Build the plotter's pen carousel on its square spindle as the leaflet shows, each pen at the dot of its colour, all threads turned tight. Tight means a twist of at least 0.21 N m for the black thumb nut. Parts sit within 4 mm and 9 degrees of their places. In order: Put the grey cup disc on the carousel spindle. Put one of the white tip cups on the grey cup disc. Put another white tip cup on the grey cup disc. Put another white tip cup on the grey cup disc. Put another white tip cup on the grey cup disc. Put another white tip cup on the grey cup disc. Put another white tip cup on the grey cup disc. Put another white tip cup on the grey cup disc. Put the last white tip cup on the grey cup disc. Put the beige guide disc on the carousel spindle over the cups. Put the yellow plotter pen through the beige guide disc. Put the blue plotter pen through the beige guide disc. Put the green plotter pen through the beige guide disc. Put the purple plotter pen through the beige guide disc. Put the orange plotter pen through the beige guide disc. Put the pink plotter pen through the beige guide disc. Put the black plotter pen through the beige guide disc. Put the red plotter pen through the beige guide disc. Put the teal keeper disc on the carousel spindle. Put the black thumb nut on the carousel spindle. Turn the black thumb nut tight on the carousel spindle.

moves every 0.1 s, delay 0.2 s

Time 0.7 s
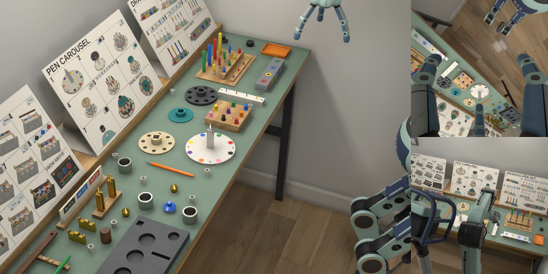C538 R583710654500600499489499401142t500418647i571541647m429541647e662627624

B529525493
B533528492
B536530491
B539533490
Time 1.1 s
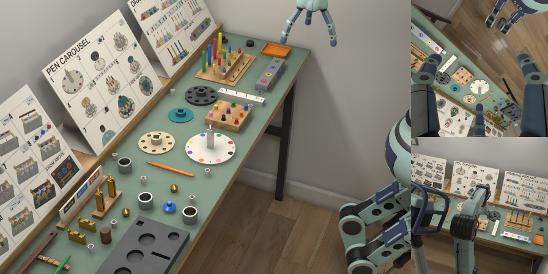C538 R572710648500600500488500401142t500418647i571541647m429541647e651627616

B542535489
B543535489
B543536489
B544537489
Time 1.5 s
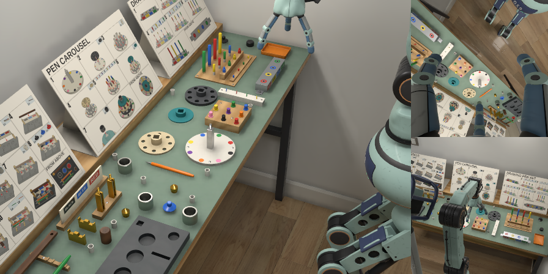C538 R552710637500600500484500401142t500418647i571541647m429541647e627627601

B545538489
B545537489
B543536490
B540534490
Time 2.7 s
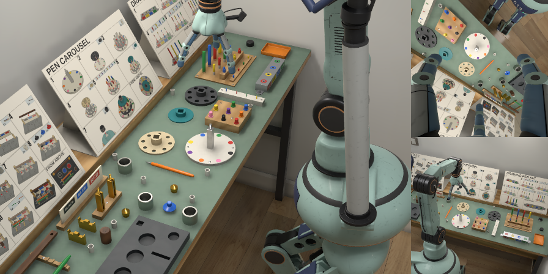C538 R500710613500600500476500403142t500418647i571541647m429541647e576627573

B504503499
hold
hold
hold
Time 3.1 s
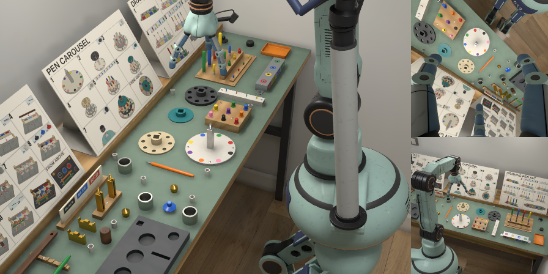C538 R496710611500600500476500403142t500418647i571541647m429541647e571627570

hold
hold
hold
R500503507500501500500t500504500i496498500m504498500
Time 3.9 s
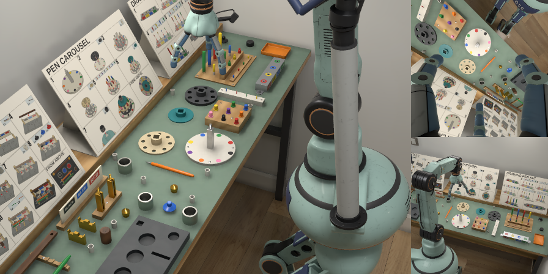C538 R496711615500600500475500403137t500423647i566538647m434538647e569628571

R499518535501504500500t500505500i490495500m510495500
R499519537501504500500t500505500i490494500m510494500
R500519537501504500500t500507500i490494500m510494500
R500519537501504500500t500508500i490494500m510494500
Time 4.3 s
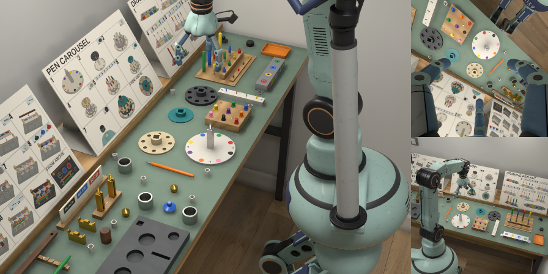C538 R496718628500600499470499405111t500434647i554531647m446531647e561629577

R500519538501504500500t500508500i490494500m510494500
R500519537501505500500t500508500i490494500m510494500
R500519537501505500500t500508500i490494500m510494500
R499518536501504500500t500509500i489494500m511494500
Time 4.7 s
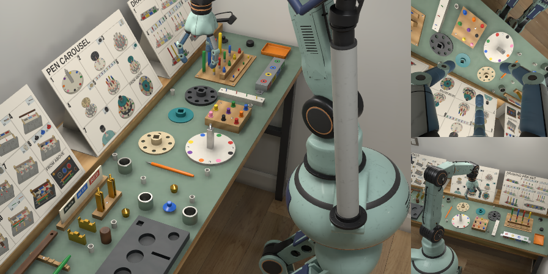C538 R496728647500600499463499407083t500445647i540523647m460523647e551634589

R499519536501504500500t500511500i491495500m509495500
R500519537501504500500t500512500i495497500m505497500
R500519537501504501500t500512500i497498500m503498500
R500520535500504501500t500502500i496497499m504497499
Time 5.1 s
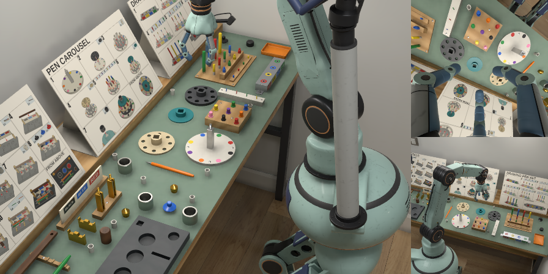C538 R496735661500600500458500409060t500455647i530517647m470517647e546638598

R500522535500504500500t500510497i484491494m516491494
R500525533501504500500t500504499i496498499m504498499
R500527530501504500500t500513496i489494495m511494495
R500531527501504500500t500500502i509505503m491505503
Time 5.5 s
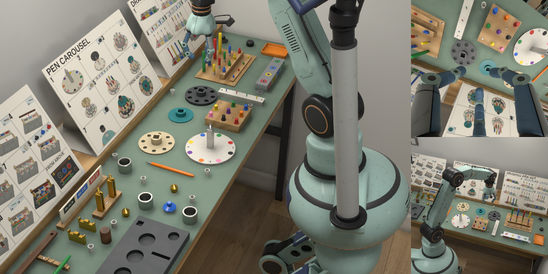C538 R496745678500600499452499413036t500467645i519511644m480511644e540649613

R500534523501504500500
R499537517501504500500t500496502
R499537510501504501500
R500533505i501501500m499501500
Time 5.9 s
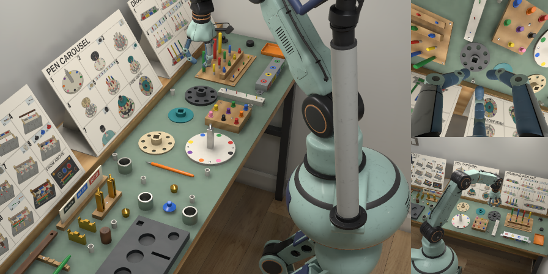C538 R496757688501600499447500415039t500470646i523513646m477513646e536656622

R500528502
R500522500
R500515499
R500508499
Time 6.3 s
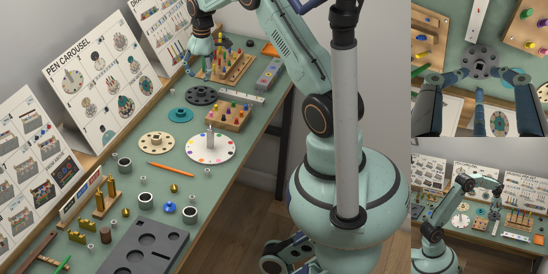C538 R496772691500600500444500417046t500469646i527515647m473515647e534664627

hold
hold
hold
hold
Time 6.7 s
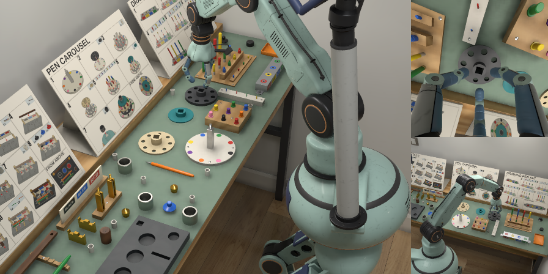C538 R496776691500600500444500417046t500469646i527516646m473516646e533665628

R499507500
R498514500
R498519501
R499520501
R500518500
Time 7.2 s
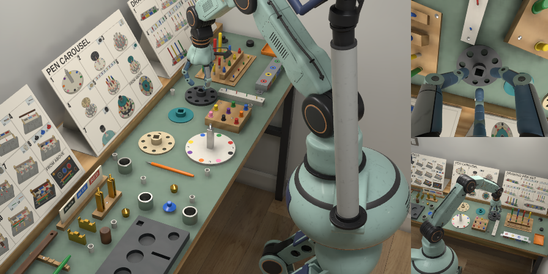C538 R495781691500600500444500417046t500469646i527516646m473516646e532668630

R500514500
R500508500
hold
hold
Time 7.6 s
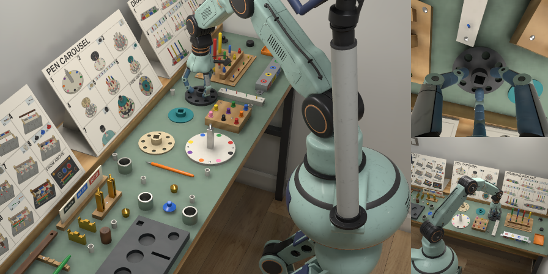C538 R495787691500600500444500417046t500469646i527516646m473516646e530671631

Rt500504500i496498500m504498500
hold
Rt500504500i496497500m504498500
Rt500504500i496497500m504497500
Rt500504500i496497500m504497500
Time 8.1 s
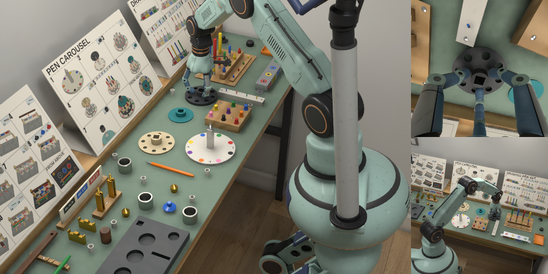C538 R495787691500600500444500417039t500473646i524514646m476514646e530671631

Rt500504500i496498500m504497500
Rt500499500i500501500m504498500
Rt500501499i498499499m501499499
Rt500506498i492495497m507496497
Rt500511496i487492494m512493494
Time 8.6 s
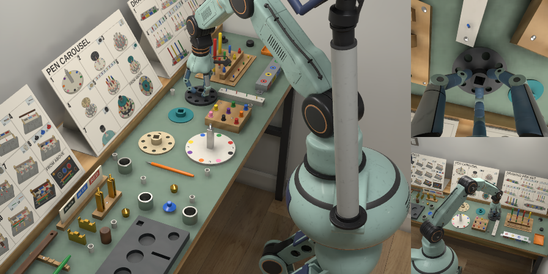C538 R495787691500600500444500417031t500476646i521512647m481511646e530671631

hold
Rt500509497m511494495
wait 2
R500492500
R500482500
R501470500
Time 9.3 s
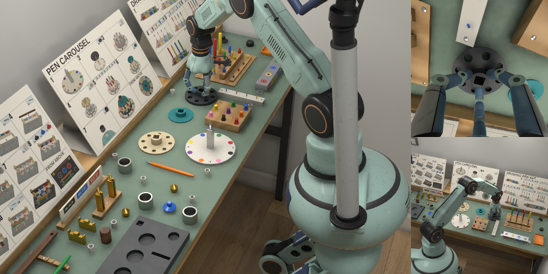C538 R495787691500600500444500417029t500477646i520512646m481510646e530671631

R501463499500501499500
R500456498t500510496i487492494m512493494
R500454495499502500500t500511495i485491493m514493493
R501457485499503500500t500513495i483490492m516492492
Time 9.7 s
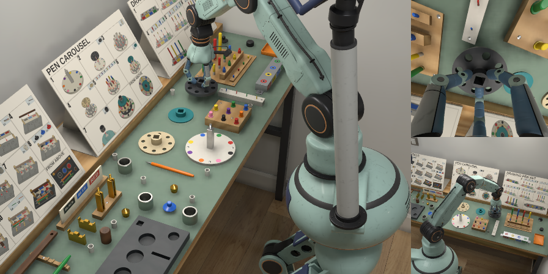C538 R495773691500600501443501418029t500477646i520512646m481510646e533663626

R503464473
R504478462500502500500i484490492
R504490455500502500500
R504497456499502500500
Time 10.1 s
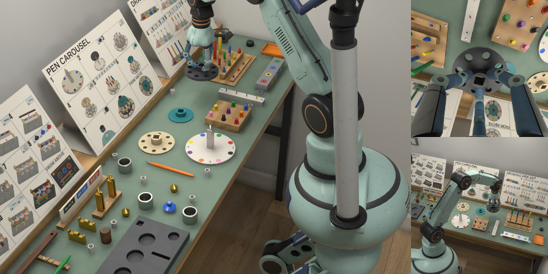C538 R496756683500600500441500419028t500478646i519512646m482511646e538651616

R504499461499502500500
R503500471
R502500480
R501500490
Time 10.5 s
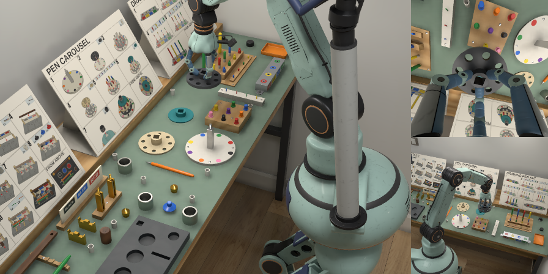C538 R498755665500600500438500421028t500478646i519512646m482511646e541643605

hold
R500500500
hold
hold
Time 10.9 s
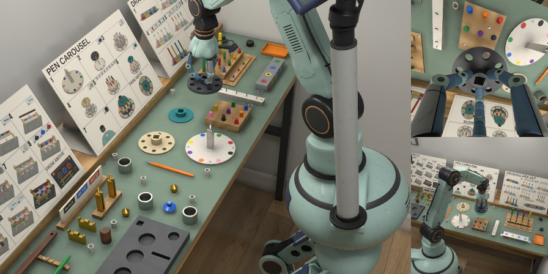C538 R498755661500600500438500421028t500478646i519512646m482511646e542643604

R501500492
R502500482
R503499471
R504499463
R505500457
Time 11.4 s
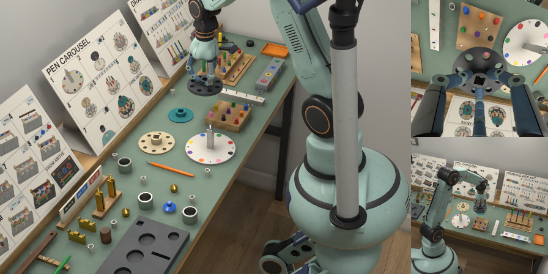C538 R499755656500600500438500421028t500478646i519512646m482511646e543640599

R505500452
R505500451
R505501452
R504503458
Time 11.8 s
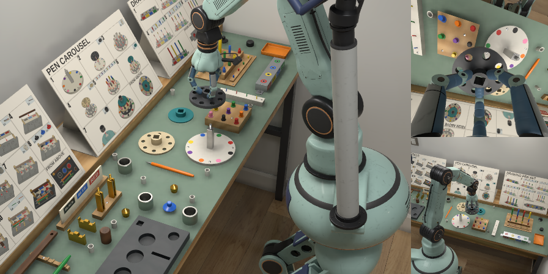C538 R501755639500600500438500421028t500478646i519512646m482511646e547636591

R504506464499499499500
R502511478
R501513490
R500509498
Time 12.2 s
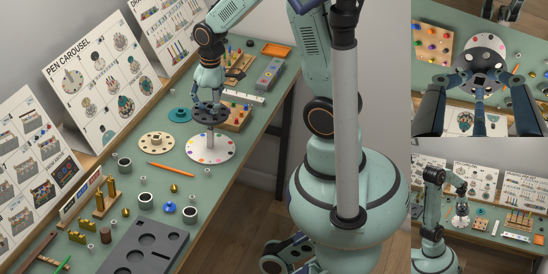C538 R503757621500600501439501421028t500478646i519512646m482511646e552632583

R500503500t500513494m515492493
hold
hold
hold
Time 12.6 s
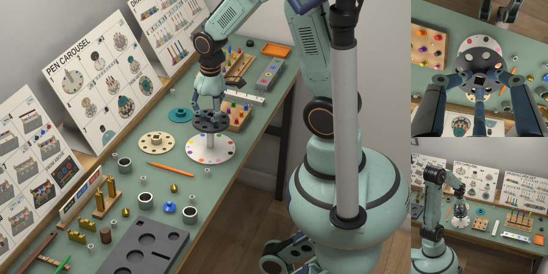C538 R503760618501600500439500421028t500478646i519512646m482511646e550633583

R499501500
R499503500501500499500
R499504499
R499505499
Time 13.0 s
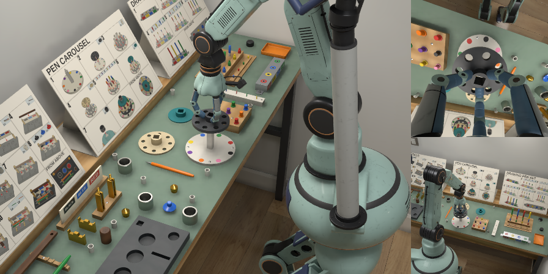C538 R503760618501600500439500421028t500478646i519512646m482511646e550633584

R500505500
R500505500
R500505500
R500505500
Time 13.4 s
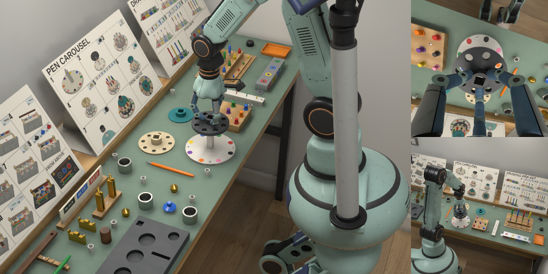C538 R502763618502600501439502421028t500478646i519512646m482511646e548634585

R500505500
R500505500
R500504500
R500504500
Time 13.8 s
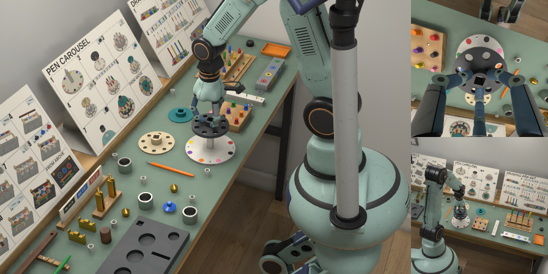C538 R502765618502600501439502421028t500478646i519512646m482511646e546635586

R500505500
R500505500
R501505500
R500505500
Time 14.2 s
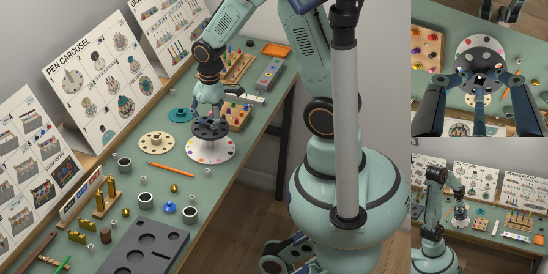C538 R502767618502600501439502421028t500478646i519512646m482511646e545636586

R500504500
hold
hold
hold
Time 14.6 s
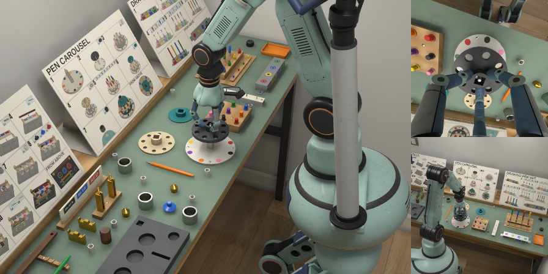C538 R503769618502600501439502421028t500478646i519512646m482511646e544636587

R500504500
R500510500
R500515500
R500519500
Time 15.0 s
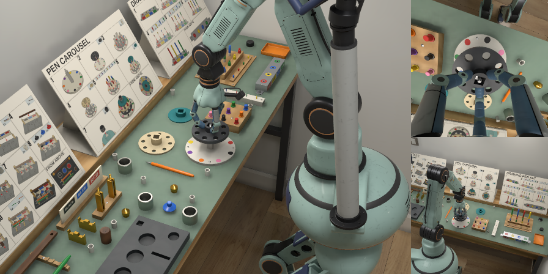C538 R503771618502600501439502421028t500478646i519512646m482511646e542637588

R500521500
R500520500
R500518499
R500514499
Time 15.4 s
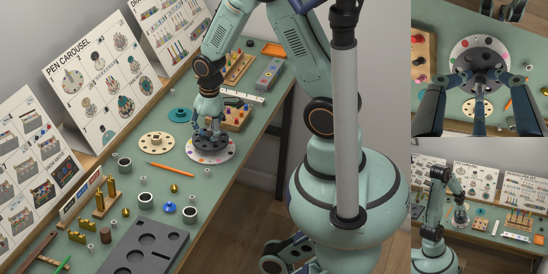C538 R503779618502600501439502421028t500478646i519512646m482511646e538640591

R500509500i484489491m515493493
R500505500
R499502500
hold
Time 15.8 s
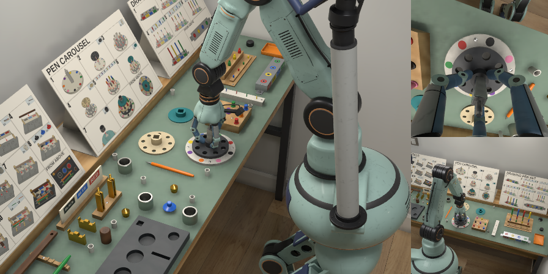C538 R503785618502600501439502421028t500478646i519512646m482511646e533643594

hold
Rt500510496i487492494m511495495
R500501500t500503499i496497499m504498499
Rt500499500i501500500m499501500
Rt500497500i503501500m497502500
Rt500495500i504502500m496503500
Rt500493500i506504500m492504500
Rt500495500i505503500m494503500
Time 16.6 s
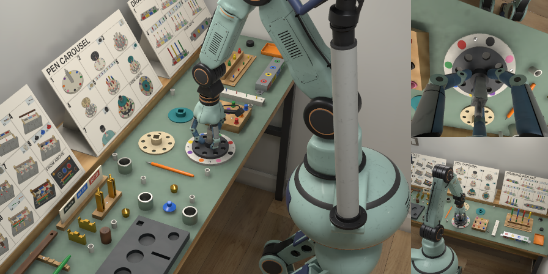C538 R503785618502600501439502421034t500475646i522513647m480512646e533644594

hold
R500498500i501500500
R500490500
R500481500
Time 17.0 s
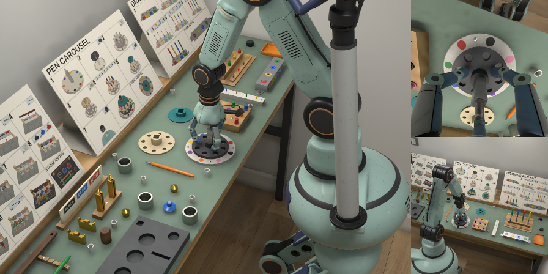C538 R503785618502600501439502421046t500469646i527516647m474515646e533644594

R500469500
R500460499t500505500i495497500m504497500
R500455494t500511500i489494500m510494500
R500455486t500511500
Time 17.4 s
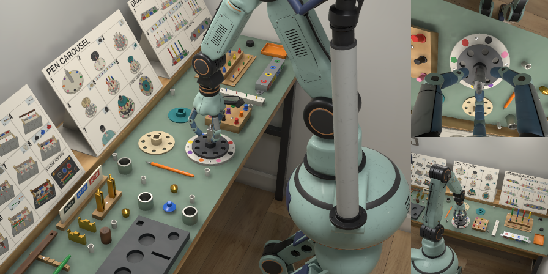C538 R502772618501600501439501421044t500470646i526515647m474515646e542637588

R498466471t500503499i495497498m504498499
R497481458499500500500t500503500i497498500m503498500
R496495451t500504499i495497498m505497498
R497508452t500509497i489493495m511494495
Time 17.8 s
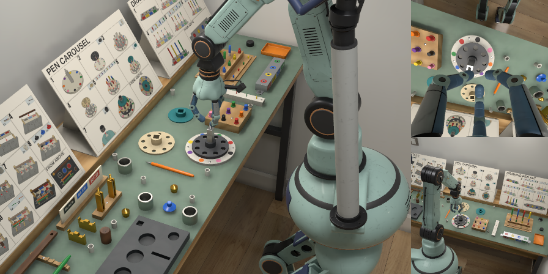C538 R502757606501600501439501421025t500479646i517510646m482510646e555631578

R497525462499500501500t500501499i498499499m502499499
R498539474t500498501i504502502m497502502
R499544486
R499542495t500498502
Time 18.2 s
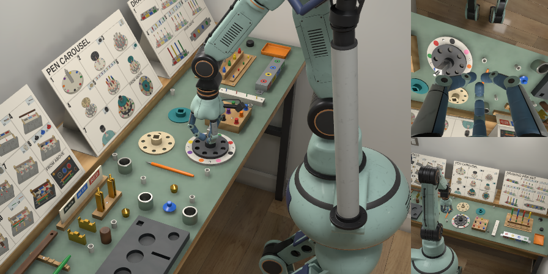C538 R501764591500600501439501421013t500484644i511506644m488507644e554631576

R500533499
R501522500
R501511500
hold
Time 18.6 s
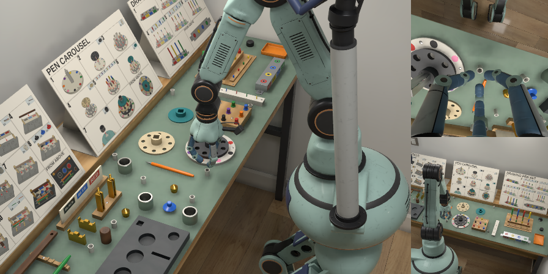C538 R500780588501600500439501421022t500481647i516509646m484509646e538638579

hold
R500500500
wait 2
R499507499
R499514499
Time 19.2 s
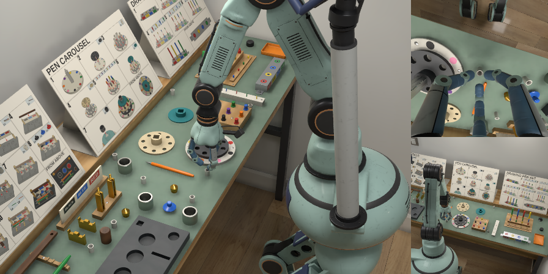C538 R501782588500600500439500421022t500481647i516509646m484509646e536639580

R499516500
R500514500
R500508500
hold
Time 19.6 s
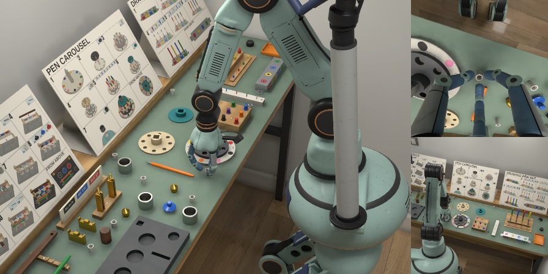C538 R500788588500600500439500421022t500481647i516509646m484509646e530643581

R500500500
Rt500506499i496498500m503498500
Rt500506499
Rt500505500i496498500m504498500
Rt500504500i496498500m504498500
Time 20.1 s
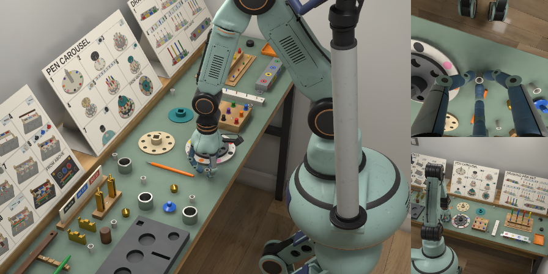C538 R501788588500600500439500421016t500485646i514508647m485508646e529643582

Rt500504500i496498500m504498500
Rt500501499i498499499m501499499
Rt500503498i494497496m506497497
Rt500507496i490494494m510495494
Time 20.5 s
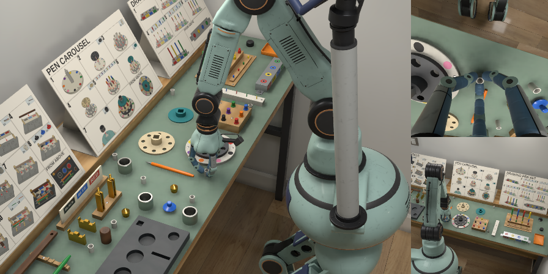C538 R501788588500600500439500421012t500488647i512507647m487507647e529643581

Rt500508496i489494494m511494494
hold
hold
R500491500
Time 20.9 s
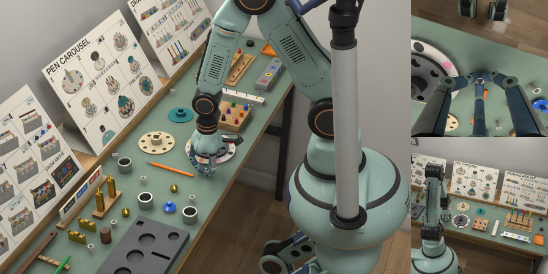C538 R501788588500600500439500421010t500488646i511506646m488507646e529643581

R500480500
R501469500
R501460500
R500454501
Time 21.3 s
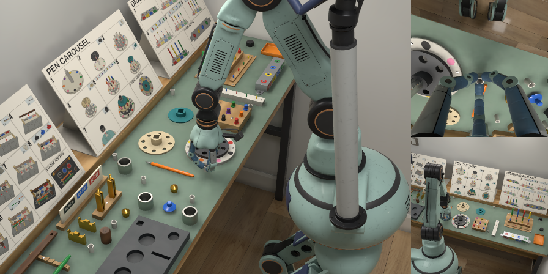C538 R500780588500600500439500421010t500488646i511506646m488506646e537638580

R501451504
R505456515
R509466527
R512487537
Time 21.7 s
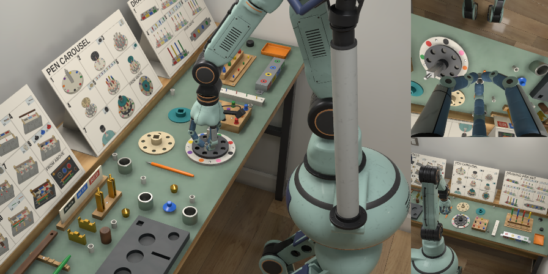C538 R501760591500600500439500421010t500488646i511506646m488506646e556630576

R513508540
R509530530500499499500
R505544517
R502547507
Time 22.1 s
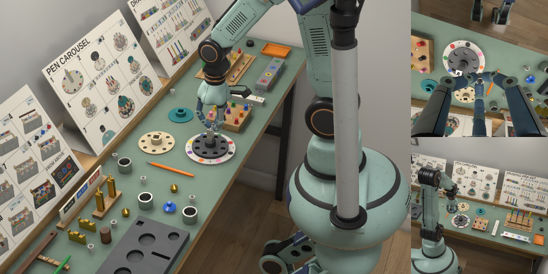C538 R506762606500600499439499420010t500488646i511506646m488506646e554631579

R500542502
R500533500
R501523499
R501512499m511496494
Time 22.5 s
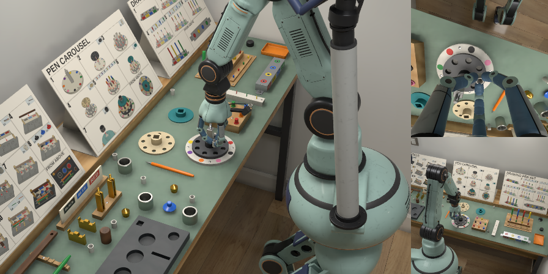C538 R506778608501600499440500420010t500488646i511506646m488506646e542637586

hold
hold
hold
hold
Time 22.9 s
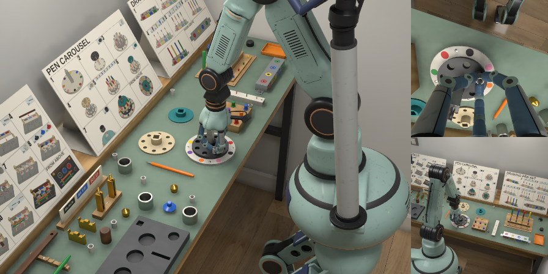C538 R507783607500600500440500420010t500488646i511506646m488507646e536640589

R500500501
R501500501
R501501501
R501502501
R500503500
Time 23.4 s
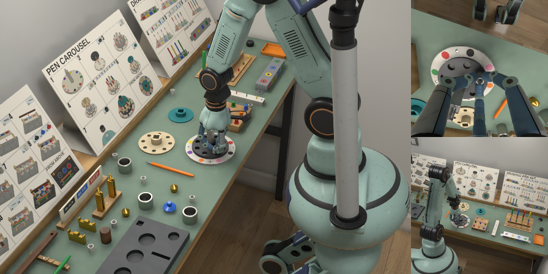C538 R507783608500600500440500420010t500488646i511506646m488507646e536640589

R500504500
R500504500
R500504500
R500503500
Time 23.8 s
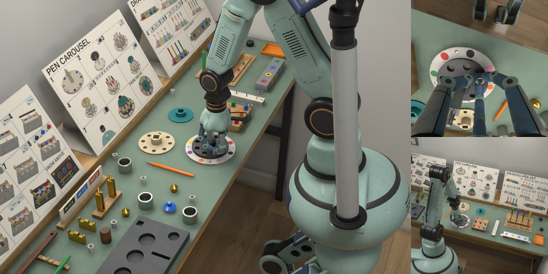C538 R507784608500600500440500420010t500488646i511506646m488507646e536641589

hold
hold
Rt500505498i492496496m508497496
Rt500502499i497499499m503499499
Rt500499500i501501500m499500500
